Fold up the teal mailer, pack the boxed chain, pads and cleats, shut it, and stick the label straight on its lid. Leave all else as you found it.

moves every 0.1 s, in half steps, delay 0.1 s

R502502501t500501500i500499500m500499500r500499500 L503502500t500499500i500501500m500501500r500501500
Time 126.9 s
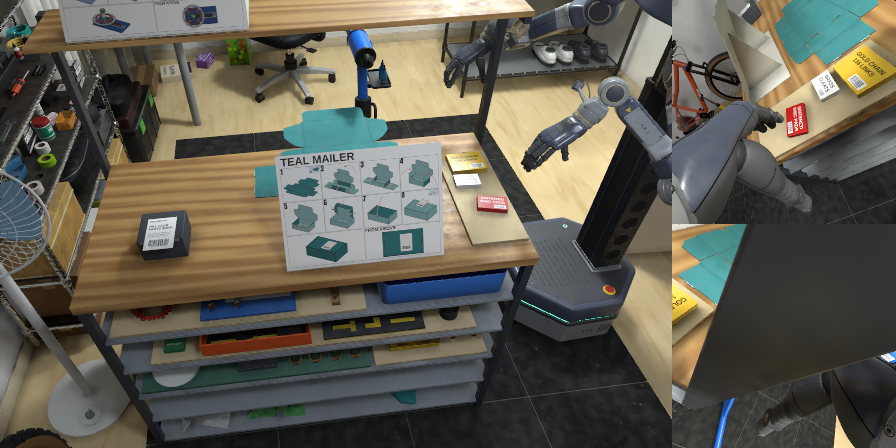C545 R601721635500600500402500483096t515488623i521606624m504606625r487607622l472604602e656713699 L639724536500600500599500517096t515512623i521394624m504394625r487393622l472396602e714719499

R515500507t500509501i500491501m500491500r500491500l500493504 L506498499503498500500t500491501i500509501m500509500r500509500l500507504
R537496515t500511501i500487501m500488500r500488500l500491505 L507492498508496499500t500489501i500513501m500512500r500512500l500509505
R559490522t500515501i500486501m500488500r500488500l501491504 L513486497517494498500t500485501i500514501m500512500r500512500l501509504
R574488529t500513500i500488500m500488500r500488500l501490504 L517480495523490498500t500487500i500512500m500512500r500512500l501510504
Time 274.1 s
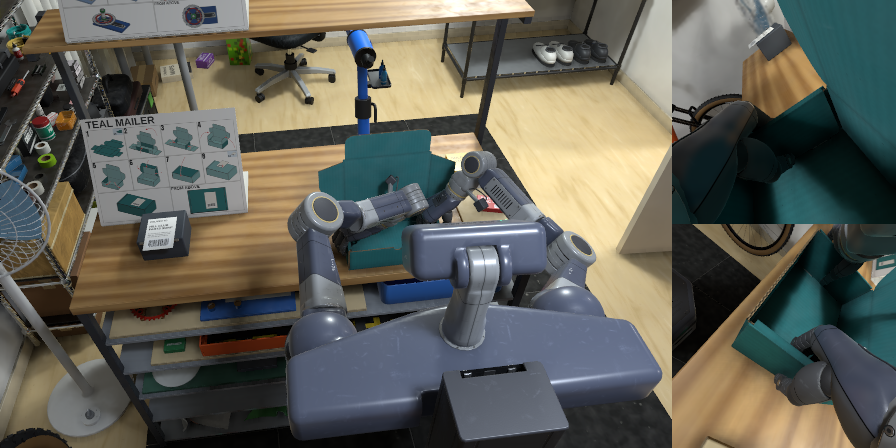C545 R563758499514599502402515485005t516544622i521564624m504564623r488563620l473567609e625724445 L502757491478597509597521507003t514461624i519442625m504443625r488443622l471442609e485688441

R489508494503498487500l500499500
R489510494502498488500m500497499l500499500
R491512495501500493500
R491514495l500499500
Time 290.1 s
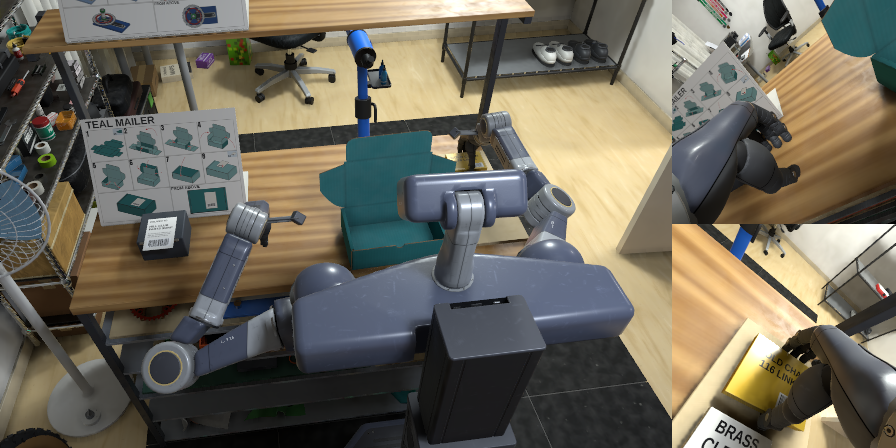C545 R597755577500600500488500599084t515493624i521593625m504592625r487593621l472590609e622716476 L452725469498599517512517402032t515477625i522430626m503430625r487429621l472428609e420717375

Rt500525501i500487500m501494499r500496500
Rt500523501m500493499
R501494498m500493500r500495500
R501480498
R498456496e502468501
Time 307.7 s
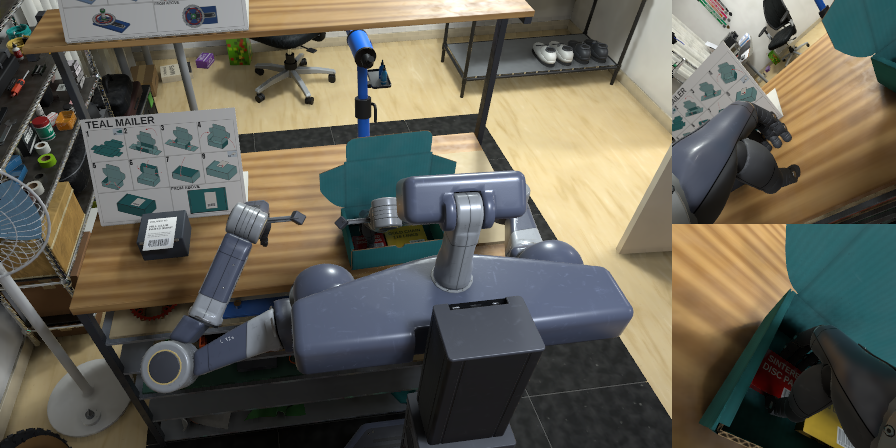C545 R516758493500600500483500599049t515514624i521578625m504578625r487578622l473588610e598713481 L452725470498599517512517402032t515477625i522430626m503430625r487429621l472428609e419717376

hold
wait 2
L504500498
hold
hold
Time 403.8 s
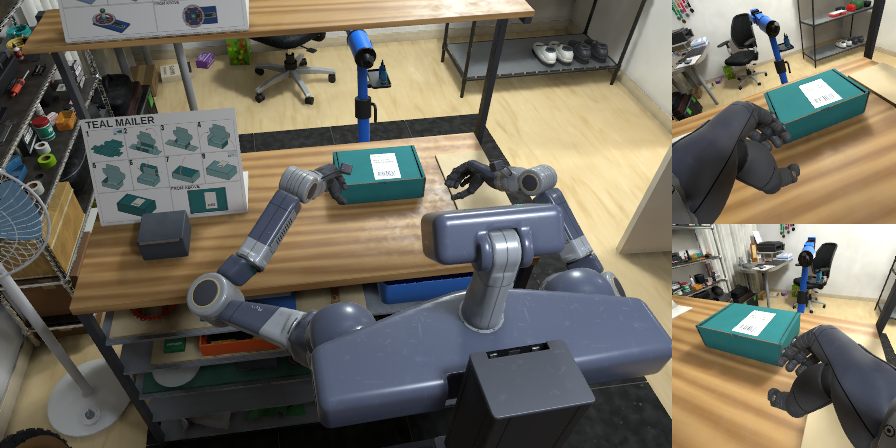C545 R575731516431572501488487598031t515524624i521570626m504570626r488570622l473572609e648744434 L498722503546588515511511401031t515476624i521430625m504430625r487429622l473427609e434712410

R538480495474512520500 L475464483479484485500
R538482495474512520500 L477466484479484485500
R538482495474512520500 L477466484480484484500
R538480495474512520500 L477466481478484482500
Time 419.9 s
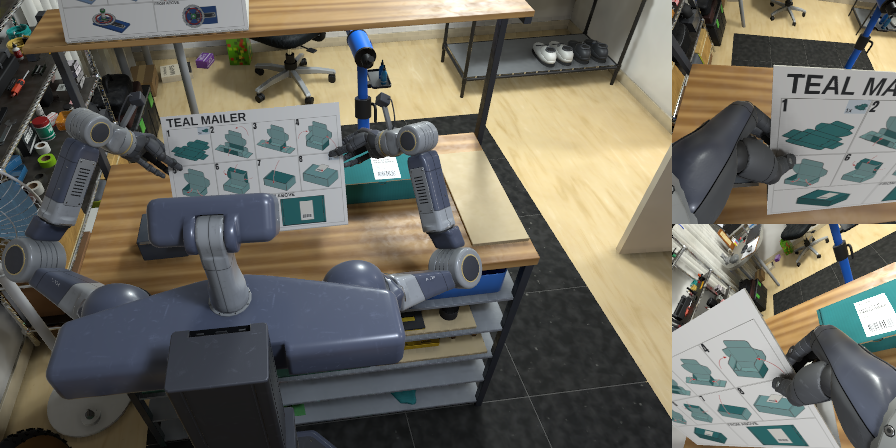C545 R498693507410543496510530595000t515539624i522552626m504551625r487549622l472548609e566726440 L405692497567575498531469410000t515462624i521449625m505449626r487448622l473451610e343701428

B494435500
B494437500
B494441500
B494446500
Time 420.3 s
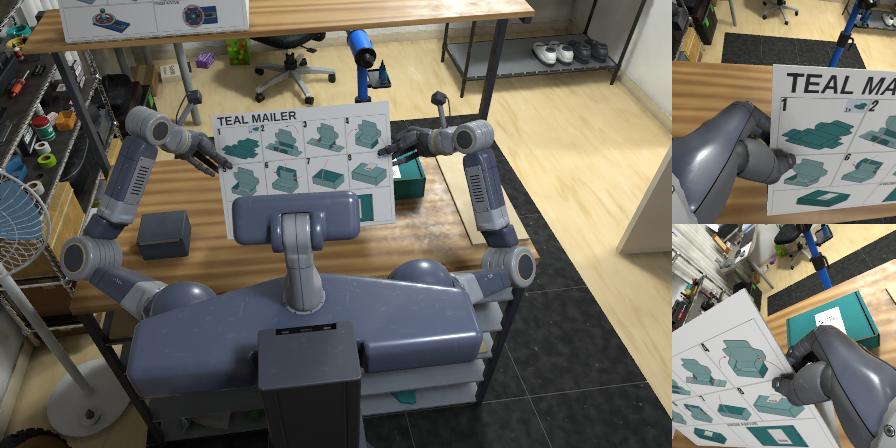C545 R528693508410542496510530595000t516539624i521552626m503551625r487549622l472548609e595725440 L434692497567575498531469410000t515462623i521449625m504449625r487448622l473451610e372701429

B495452499
B496457500
Ri498484493 B497464500
Lm501509496r501506497 B497472500
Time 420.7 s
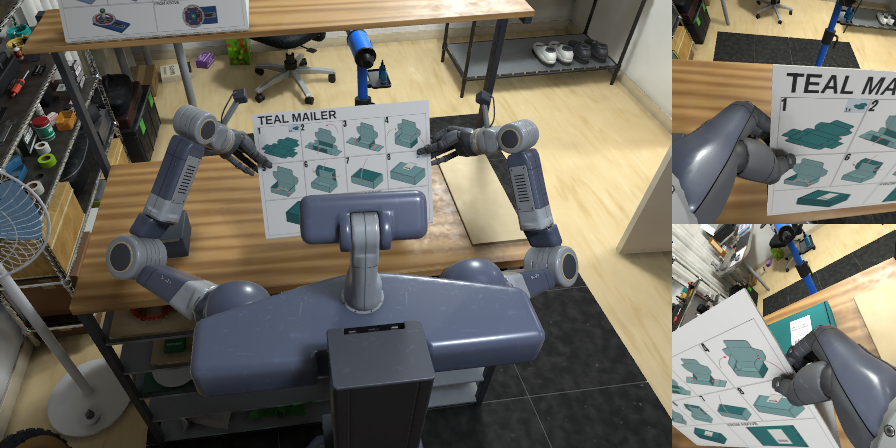C545 R550693508410542496510530595000t516539624i521552626m503551625r487549622l472548609e617725440 L456692497566575498531469410000t515462623i521449625m504449625r487448622l473451610e394701429

B498480500
Ri500482492 B499488500
hold
hold
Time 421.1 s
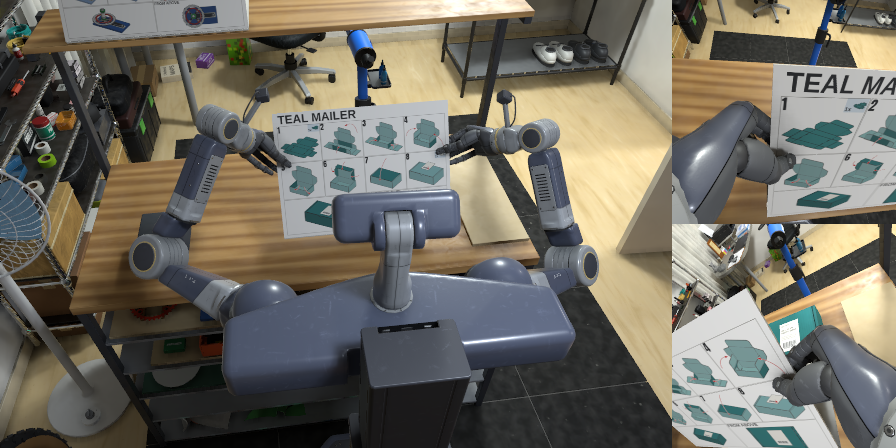C545 R560693508410542496510530595000t515539624i521552626m503551625r487549622l472548609e626725440 L466692497566575498531469410000t516462624i521449625m506449626r487448621l473451610e404702429

Ri497486494r500497499l499500500
hold
hold
Ri500482492r501496498l501500500
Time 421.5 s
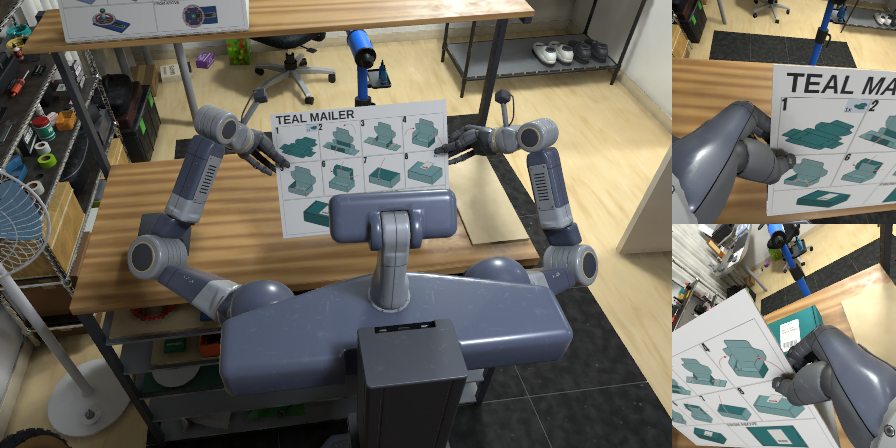C545 R559693508410543496510530595000t515539624i519553626m503551625r487549622l471548609e626725440 L465692497567574498531469410000t516462624i521449625m506449626r487448621l473451610e404701429

hold
hold
R498504496 L498504496
R500526497 L498526496
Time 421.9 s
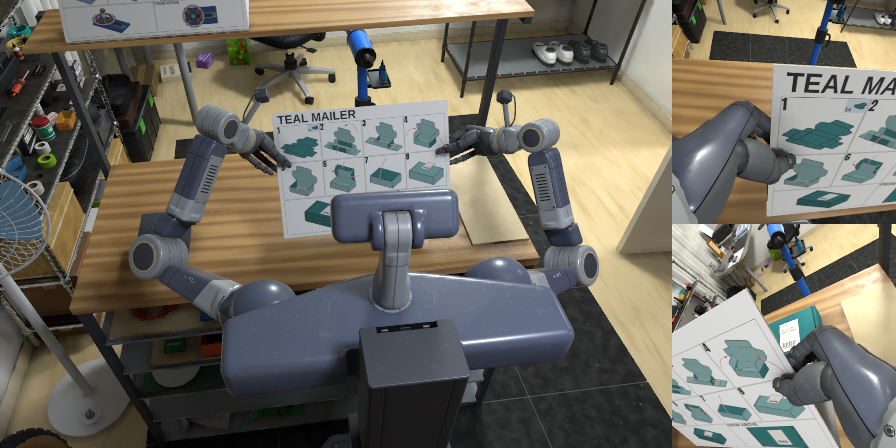C545 R559693508410542496510530595000t515539624i519552626m503551625r487549622l472548609e626725440 L466692497567575498531469410000t516462624i521449625m506449626r487448621l473451610e404701429

R500550497 L500550497
R498560499 L498560499
R498560499 L497560497
R498560496t500521491l499500500 L495560496e493536484
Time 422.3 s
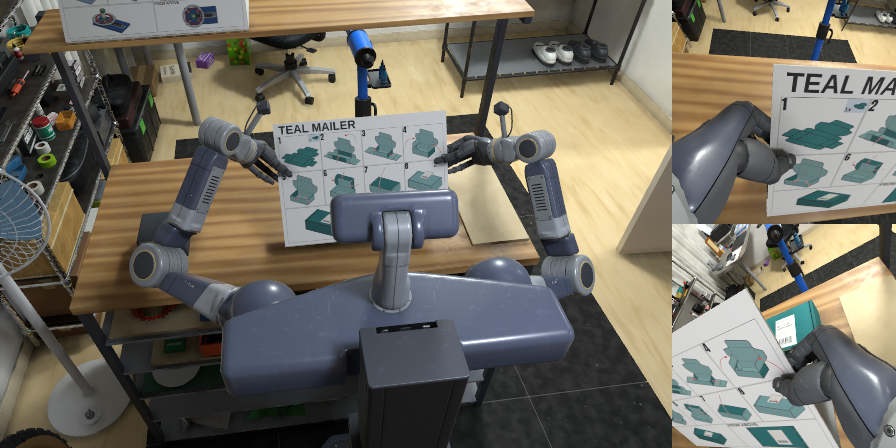C545 R559701508410542496510530595000t515539624i519552626m503551625r487549622l472548609e625733438 L466701497567575498531469410000t516462623i521449625m506449626r487448621l473451610e403708428

R498560496 L497558497e494532485
R498554496 L497554497e496530486
R500546497r501497499l502500500 L498548496e499524492
R500534497 L498534496
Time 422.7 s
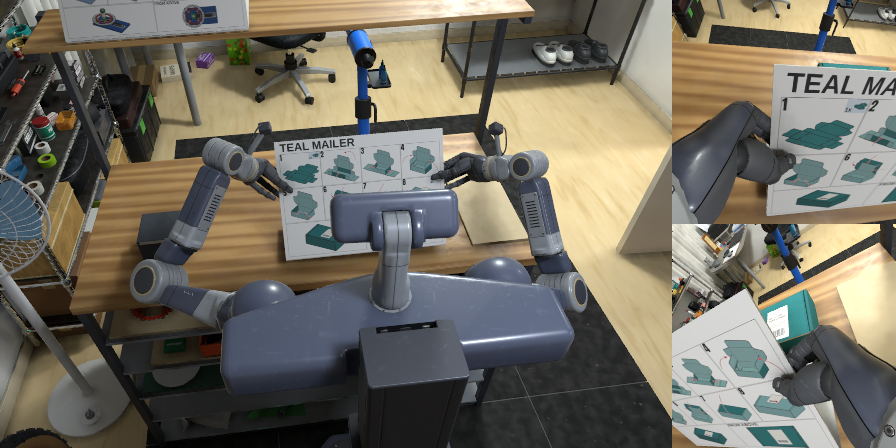C545 R559715508410542496510530595000t515539624i519552626m503551625r487549622l471548609e622744432 L465715497567574498531469410000t516462623i521449625m506449626r487448621l473451610e401719423

R498524496 L498524496
R501516493 L498516493
R500512490r501496498l499500500e505498494 L499514492i499510496m499510494r502507497
R500512490 L500512490
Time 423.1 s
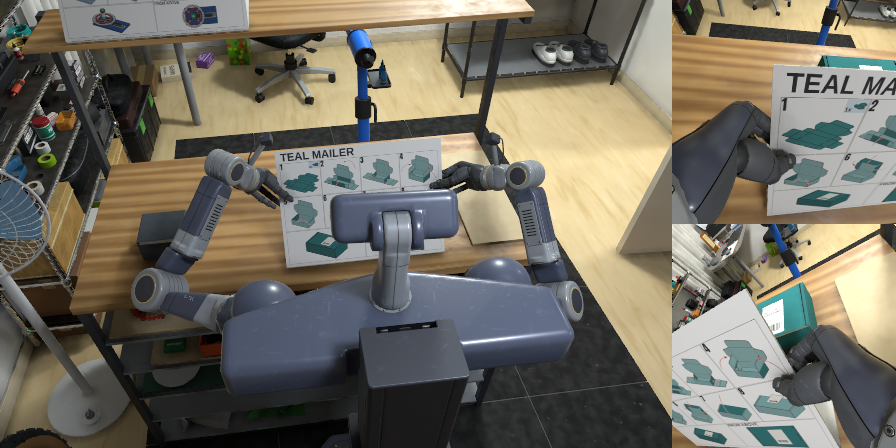C545 R558720507410542496510530595000t515539624i519552626m503551625r487549622l472549609e622746430 L465720497567575498531469410000t516462624i521449625m506449626r487448621l473451610e401722422

R503510490 L502510488
R501506493 Li499509496m502509495r501506497
L498504496
R500502497
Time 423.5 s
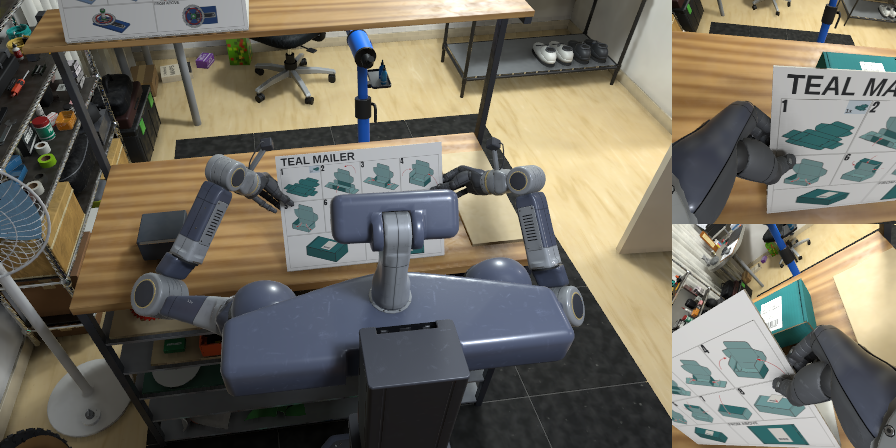C545 R559722506410543496510530595000t515539624i519552626m503551625r487550622l471549609e622748428 L465721495567574498531470410000t515462624i521449625m503449625r488448622l473451610e401723421

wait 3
R501502498
hold
Rm501497498l499499500
hold
hold
Rt500511496i500491497m500498499r500498499 Lt501488496i500504498m499505497r500503498
Rt499500500i500499500m499500500r500499500l501500500 Lt500499500i500501500m500501500r500501500
Rt500499500i500502500m500501500r500502500l499502500 Lt500502500i500499500m500499500r500499500l500498500
Rt500498500i500503500m500503500r500503500l500504500 Lt500502500i500497500m501497500r500497500l500497500
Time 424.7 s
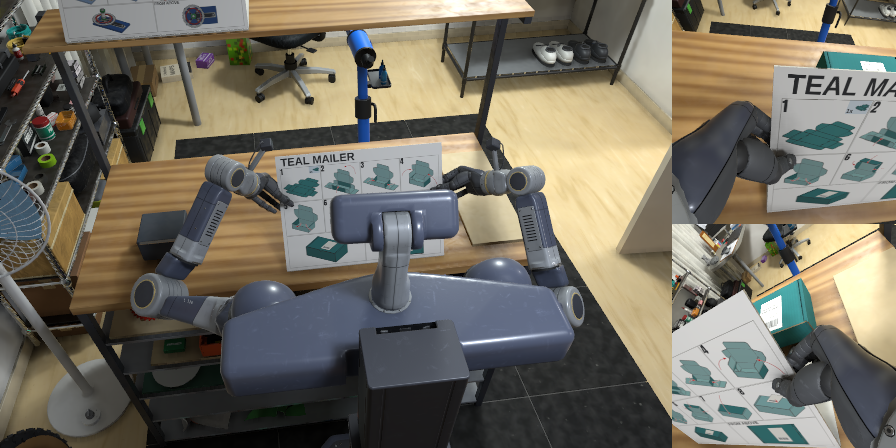C545 R559722506410543496510530595000t515537625i519553626m503552625r487550623l471549609e622748428 L465722495567575498531469410000t516463624i521448625m505448626r488447622l473451610e401723421

Rt500497500i499507501m500504500r500504500l499505500 L501502498t500503500i500496500m501496500r500496500l500495500
Rt500493499i500510499m500509500r501506499l500512501 Lt500507500i500490500m501489500r500490500l500488500
Rt500485500i500513500m500512500r501517500l500521500 Lt500516500i500483501m500486500r500485500l499479500
Rt500487500i501513499m500516501r500521500l501516500 Lt500512500i500484500m499489499r500488500l500485500
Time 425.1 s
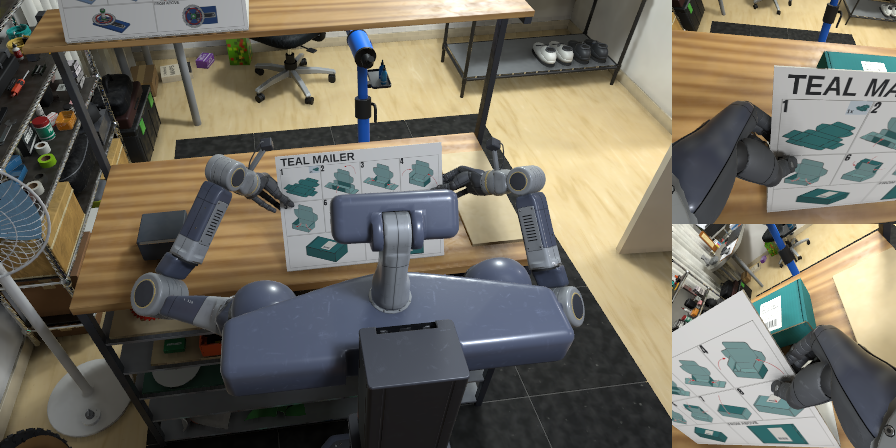C545 R559722506410543496510530595009t515534624i519559626m503556625r487554622l470555609e622748428 L465722495567575498532469410008t515467624i521444625m506443626r488442622l473445610e401723421

R500502497i502510500r500515500l501511499 Li500490500m498490500r500490500l501491500
Rl502506500 Ll500494499
Rm501502500
Rl501502500
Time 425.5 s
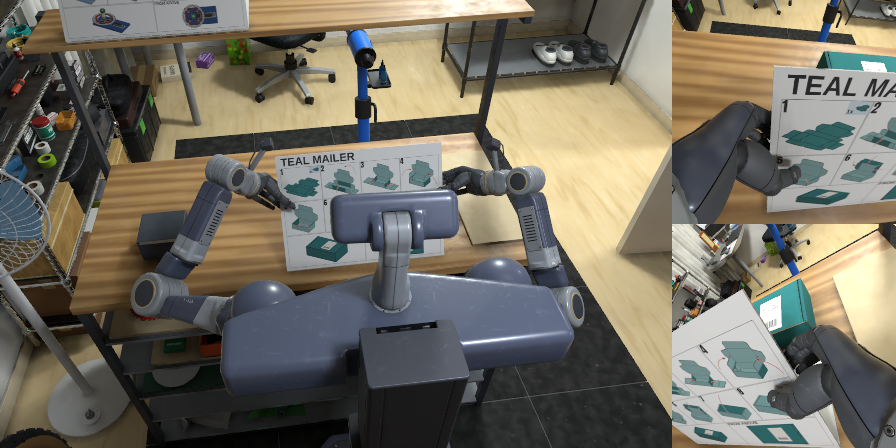C545 R559722506410543496510530595036t515521624i521572626m503572626r488573622l472574609e622748428 L465722495567575498532469410035t516479624i521428625m505429626r488427622l473427609e401723421

Ll500499500
hold
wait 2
R510500500 L490496497
R529498503 L471484497
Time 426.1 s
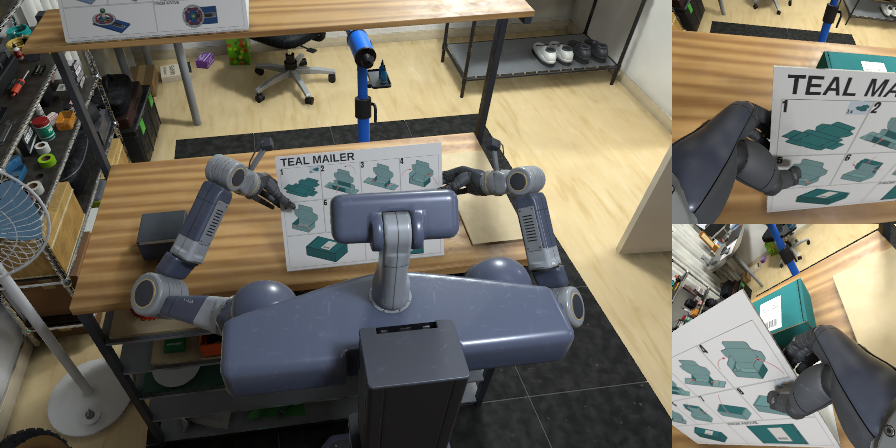C545 R559722506410543496510530595037t515521624i521573626m504572625r488574622l472575609e622748428 L465722495567575498531469410036t516479624i521428625m505428626r488427622l472425609e401723421

R543496504 L457476499
R549494504 L454474499
R547494502 L456474497
R547494502 L456474497e489470491
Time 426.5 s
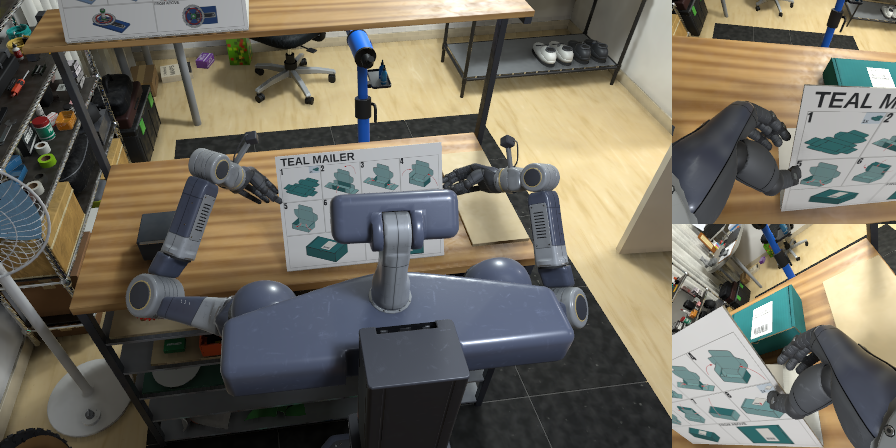C545 R568721507410543496510530595037t515521624i521573626m504572625r488574622l472575609e623747427 L456716495567575498532469410036t516479624i521428625m505428626r488427622l472425609e399721419

R545492483 L459474484e487474484
R539486449 L465476461
R533482424e520498460 L476478434
R528480415e519500454 L487482412
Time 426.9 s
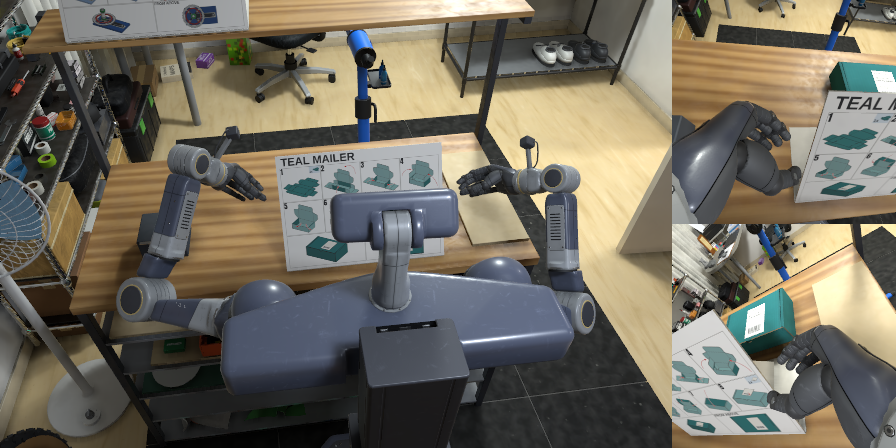C545 R578718498410543496510530595037t515521624i521573626m504572625r488574622l472575609e627746420 L447710488567575498532469410036t516479624i521428625m505428626r488427622l472425609e396718412

R527480413 L493486401e481502444
R525480415 L494488400e478486425
R524482416 L494488400e479482415
R525482415 L494488400e484476409
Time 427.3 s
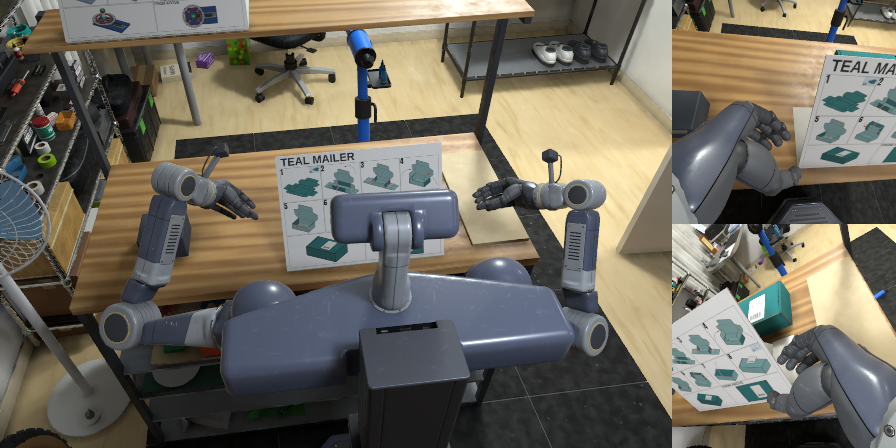C545 R584713480410543497511530595037t515521624i521573626m504572625r488574622l472575609e629748410 L445706466566575499532470410036t516479624i521428625m505428626r488427622l472425609e391718396

R520486434 L496492422500502500500e491478428
R510494469 L499496460e497488469
R502500494
hold
